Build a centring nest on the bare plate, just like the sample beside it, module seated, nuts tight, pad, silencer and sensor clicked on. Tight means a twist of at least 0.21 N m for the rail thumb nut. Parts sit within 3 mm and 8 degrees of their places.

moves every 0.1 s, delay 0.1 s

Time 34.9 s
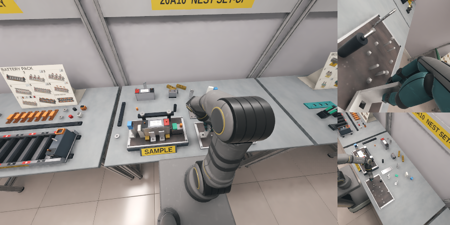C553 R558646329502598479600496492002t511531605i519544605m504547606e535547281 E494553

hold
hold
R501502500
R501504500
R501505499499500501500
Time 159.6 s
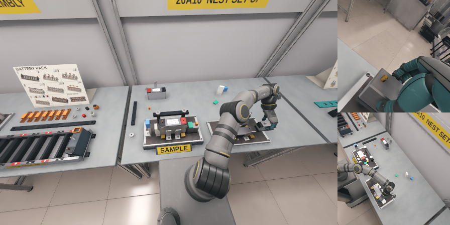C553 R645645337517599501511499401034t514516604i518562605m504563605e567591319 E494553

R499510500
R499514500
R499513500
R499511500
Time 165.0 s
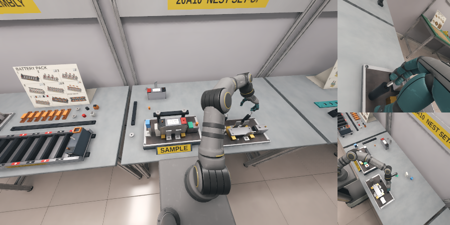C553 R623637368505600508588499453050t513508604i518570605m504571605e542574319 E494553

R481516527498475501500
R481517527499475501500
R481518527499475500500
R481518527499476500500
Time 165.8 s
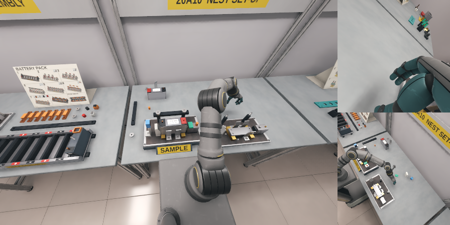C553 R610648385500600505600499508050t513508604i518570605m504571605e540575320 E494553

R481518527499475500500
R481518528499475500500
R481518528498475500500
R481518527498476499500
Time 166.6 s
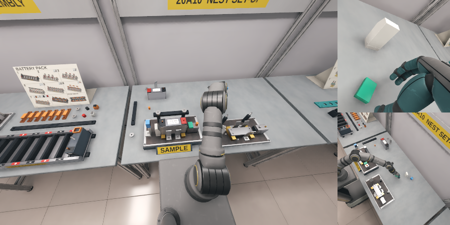C553 R598661403500600500581500559050t513508604i518570605m504571605e545581323 E494553

R494508509500491500500
R497504505
hold
hold
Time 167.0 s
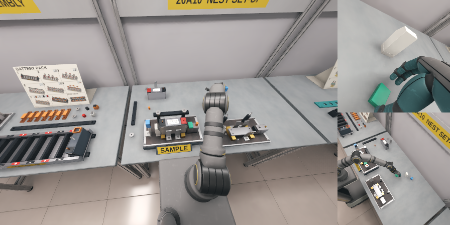C553 R596663406500600500574500567050t513508604i518570605m504571605e546583323 E494553

hold
R501505499
R502511499
R502515499
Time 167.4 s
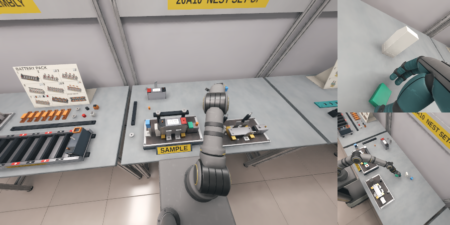C553 R596665406500600500574500567050t513508604i518570605m504571605e547583323 E494553

R501516500
R501511500
hold
hold
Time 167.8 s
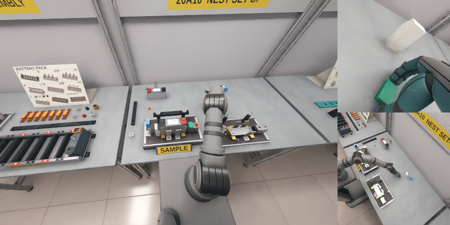C553 R597669406500600500574500567050t513508604i518570605m504571605e547586324 E494553

hold
Rt500503500i500497500m500497500
Rt500505500i500495500m500495500
Rt500505500i500495500
Rt500505500i500495500m500495500
Rt500504500i500495500m500495500
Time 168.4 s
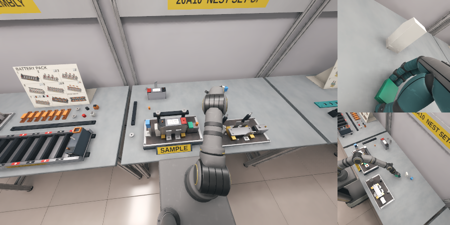C553 R597669406500600500574500567041t513512604i518566605m504566605e547586324 E494553

Rt500504500i500495500m500495500
Rt500504500i500495500m500495500
Rt500505500i500497500m500499500
Rt501519496i499489498m500495499
Rt503531490i499482495m500491497
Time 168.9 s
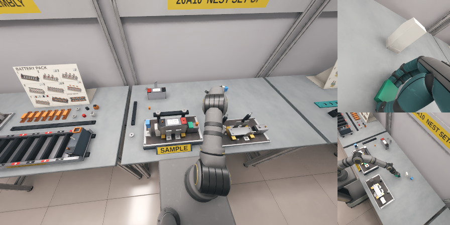C553 R597669406500600500574500567035t513514605i518562605m504562605e547586324 E494553

R500498499t503534487i499479493m500489496
R502491496499499500500t504535487i499476492m500486496
R506483491499496500500t503534487
R513476480500492501500
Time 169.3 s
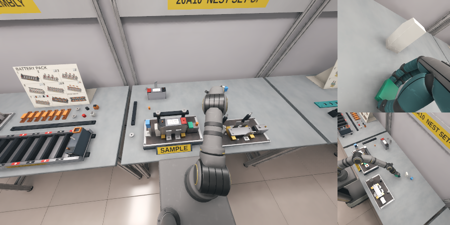C553 R597668405500600500574500568032t513517604i517561605m503562605e547584323 E494553

R520472470500488501500
R526469461500485501500
R529468455500483500500
R530467452500481500500
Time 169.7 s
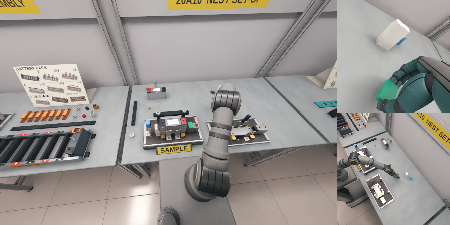C553 R603659395499600500564500577032t513517605i517561605m503561606e557571313 E494553

R531466451500481500500
R531465451500480500500
R531465451500480500500
R532465451500480500500
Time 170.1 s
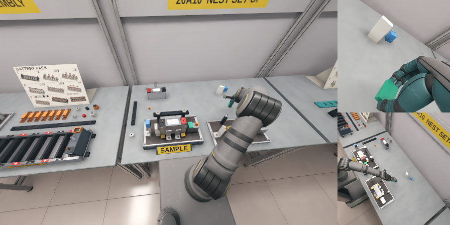C553 R613648379500600500546500589032t513517605i517561605m503561606e570562294 E494553

R532467451500481500500
R533472450500480501500
R534479448500479501500
R535489446500479501500
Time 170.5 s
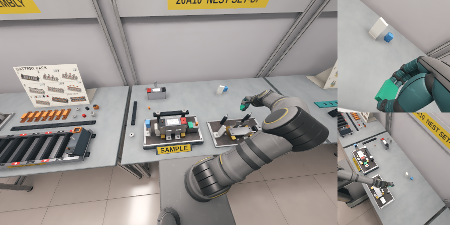C553 R624638363500600500526500597032t513517605i517561605m503561606e578561278 E494553

R535499445500479501500
R532510449500480501500
R529518454500482501500
R523522464500486501500
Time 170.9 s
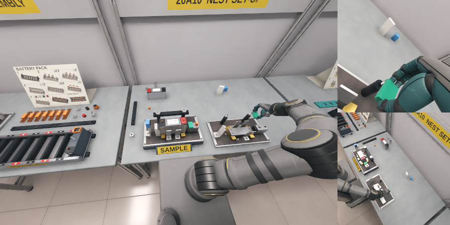C553 R635638346500600500502500600032t513517605i517561605m503561606e586567267 E494553

R517521473500490500500
R510514485500494500500
R504507493t502534487m501487495
hold
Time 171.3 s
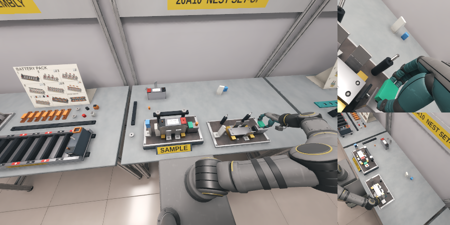C553 R640645337500600500491500600032t513517605i517561605m503561605e590572264 E494553

hold
hold
hold
hold
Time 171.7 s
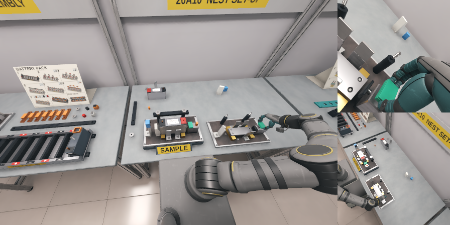C553 R640645337500600500490500600032t512517605i517561605m503562605e590572264 E494553

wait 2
R500502502
R501504502501501501500
R501508502
R501510501
R500511501
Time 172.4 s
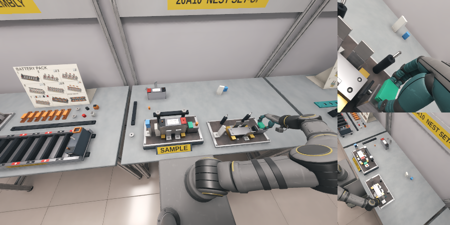C553 R641647337499600501491499600032t512517605i517561605m503562605e591573264 E494553

R500510501
hold
hold
hold
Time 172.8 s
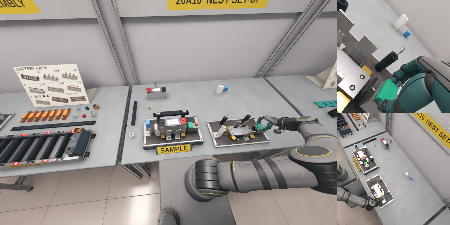C553 R641649337499600501491499600032t512517605i517561605m503561605e591574264 E494553

R499502501
hold
R500504501
R500505501
R500507501
R500509501
R500510501
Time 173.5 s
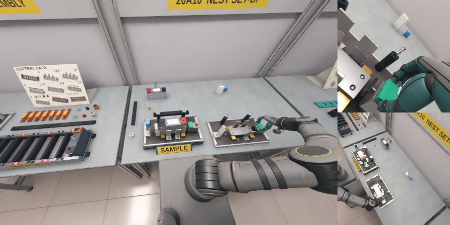C553 R641650338499600501491499600032t512517605i517561605m503561605e592574265 E494553

R500511501
hold
R500509501t504535487m500488497
R500505500
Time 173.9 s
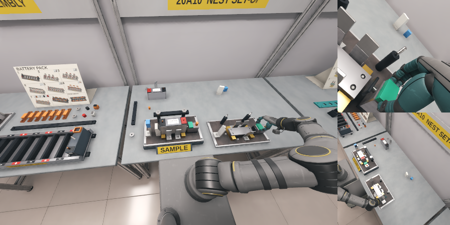C553 R641650338499600501491499600032t512516604i517560605m503560604e592575265 E494553

R500501500
R500497501
R500494501
hold
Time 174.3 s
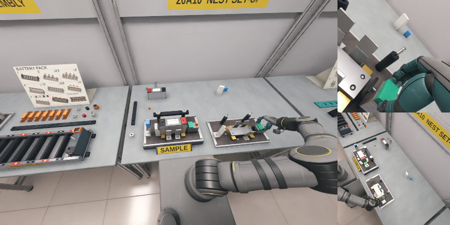C553 R641650337499600501491499600032t512516605i517560605m503561605e591574264 E494553

hold
hold
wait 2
R499499500500500499500
R499500500
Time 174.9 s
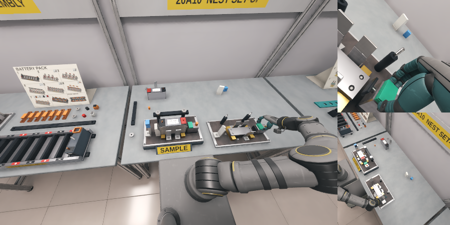C553 R641649338499600501491499600032t512516605i517560605m503561605e591574264 E494553

R498500500500501498500
R499500501
hold
R499499501500500500500
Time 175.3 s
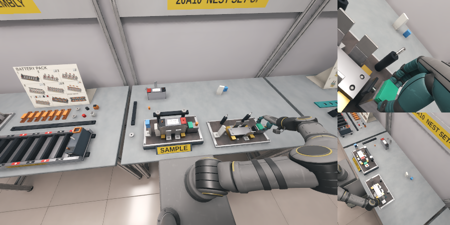C553 R641649337500600501492499600032t512516605i517560605m503561605e591573264 E494553

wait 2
Rt502519496i500488497m500493498
Rt499500500i500499500m500499500
Rt500499500i500501500m500501500
Rt500499500i500502500m500502500
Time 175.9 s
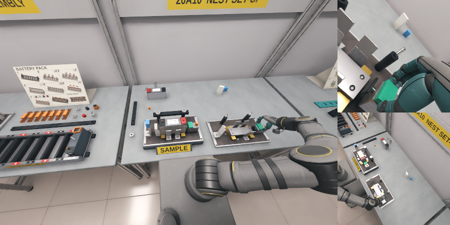C553 R640649338500600501492499600034t511514605i517561605m503561606e591573264 E494553

Rt500499500i500502500m500503500
Rt500498500i500503500m500503500
Rt501492499i500508500m500508500
Ri501509500
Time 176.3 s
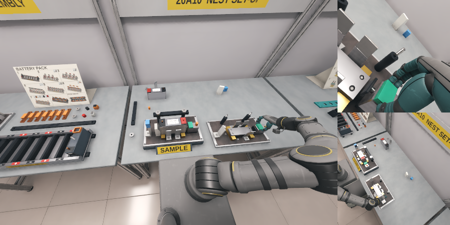C553 R641649338500600501492499600042t512511605i517565605m503566606e591573264 E494553

Rt501495500i501506500
Rt500499500
hold
Rt500501500m501500500
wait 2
R499490501t500501500i500499500
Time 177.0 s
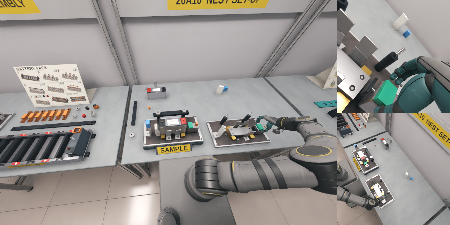C553 R641649338500600501492499600052t512507604i518571605m504571606e591573264 E494553

R495480502500499500500
R482473506500497500500
R466473510500495500500
R449479515500494500500
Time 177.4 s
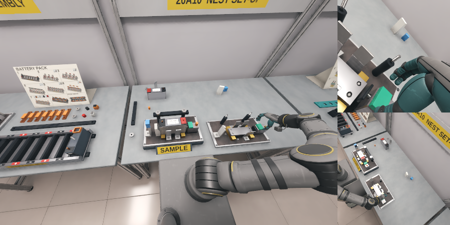C553 R636642339500600501489499599051t512507604i518570605m504571606e587568264 E494553

R439485518500493500500
R433491519500492500500
R431493520500491500500
R430494520500490501500
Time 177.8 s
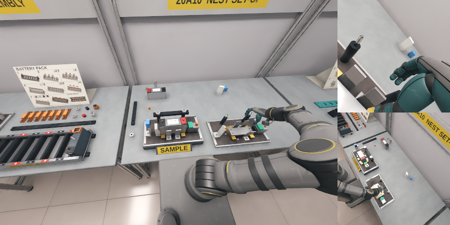C553 R615638345501600501481499598051t512507604i518570605m504571606e578559264 E494553

R430495520499490501500
R430496520499491501500
R431496520500491500500
R430496520500491500500
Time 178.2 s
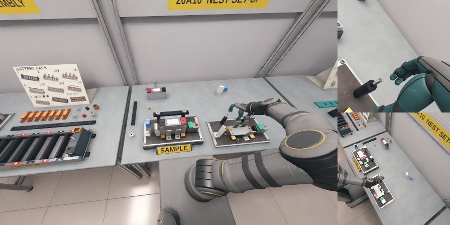C553 R592636351500600501471499596051t512507604i518570605m504571606e570554266 E494553

R430496520500491500500
R430496520500491501500
R431496520500491501500
R431496520500491501500
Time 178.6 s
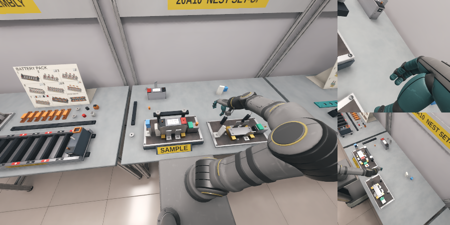C553 R569635358500600501461499592051t512507604i518570605m504571606e563550269 E494553

R431496521500491500500
R430496520500491500500
R430496521500490500500
R431497520500491501500
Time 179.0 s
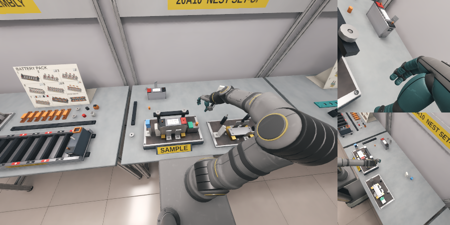C553 R546634364501600500452500587051t512507604i518570605m504571606e557549275 E494553

R431497521500491501500
R431500520500491501500
R431504520500491500500
R432513520500491500500
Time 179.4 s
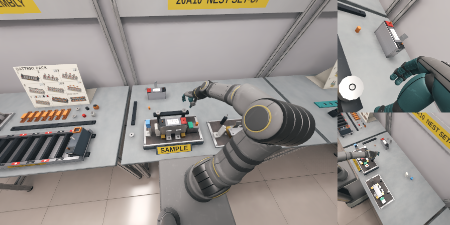C553 R524634371500600500443500582051t512507604i518570605m504571606e554550283 E494553

R434520519500491500500
R435526519501491501500
R436528518501492501500
R436530518501492500500
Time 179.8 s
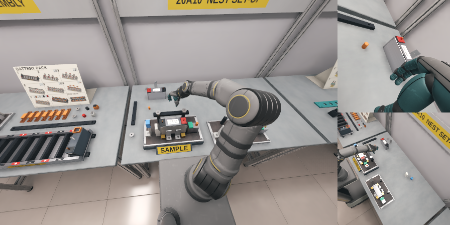C553 R502641377500600500435500576051t512507604i518570605m504571606e549555297 E494553

R436530518501492500500
R436530518501492500500
R437530518500491500500
R440529517500492500500
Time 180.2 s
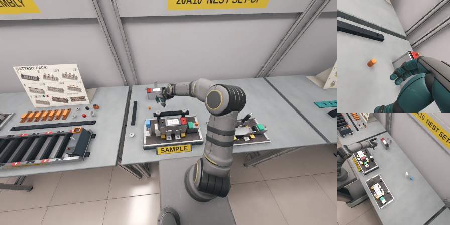C553 R481651383500600500428500570051t512507604i518570605m504571606e539564311 E494553

R444527516501493500500
R454522513501494500500
R464517510501495500500
R479511506
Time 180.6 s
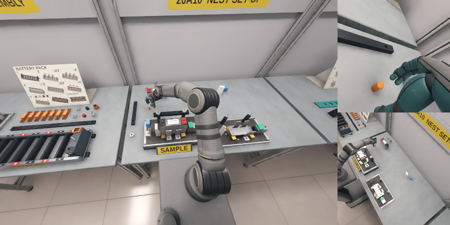C553 R465659387501600500423501564051t512507604i518570605m504571606e528574318 E494553

R490505503
hold
hold
hold
hold
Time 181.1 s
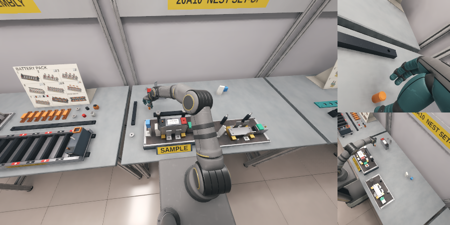C553 R462660388500600500422500563051t512507604i518570605m504571606e527576319 E494553

hold
R502499500
hold
hold
R501499500
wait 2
R501506501t500506500i500495500m500495499
R501512502500500501500t500511500
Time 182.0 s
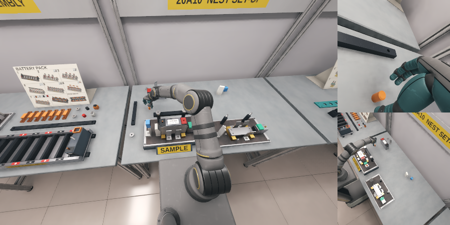C553 R462660388500600500422500563050t512508604i518570605m504571606e527576319 E494553

R501517503t500505500i500495500m500495500
R501518502t500504500i500495500m500495500
R500513501t500503500i500495500
Rt500499500i500499500m499500500
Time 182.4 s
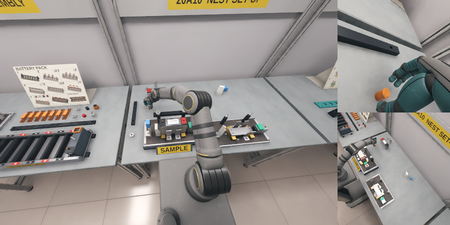C553 R462665389500600500422500563036t512515604i518564605m504564605e527579321 E494553

Rt500505500i500497500m500499500
Rt500501500i500499500m500498500
Rt500504500i500497500m500498500
Rt501509498i500493499m500496499
Rt500504500i500495500m500496500
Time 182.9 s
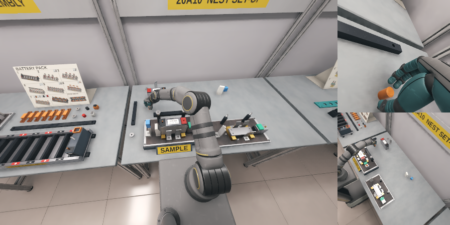C553 R462666389500600500422499563030t513518604i518560605m503562605e526580321 E494553

Rt500503500i500495500m500496500
Rt500501501i500496501m500496501
Rt500503500i500496500m500496500
Rt500503500i500495500m500495500
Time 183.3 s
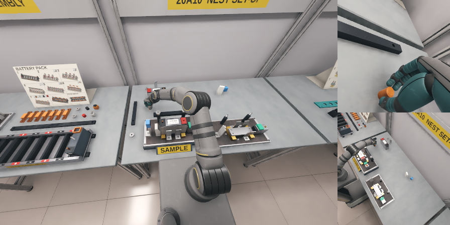C553 R462666389500600500422499563020t513523604i518554606m503557605e526580321 E494553

Rt500504500i500494500m500495500
Rt500504500i500495500m500495500
Rt500499500i500499500m500495500
Ri500500499m500495500
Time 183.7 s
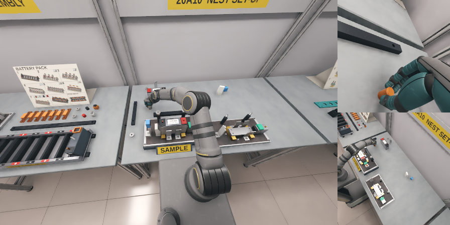C553 R462666389500600500422499563012t513526605i518550606m504551605e526580321 E494553

Rm500495500
Rm500495500
Rt500504499i500497499m500499499
Rt500510498i500495499m500499499
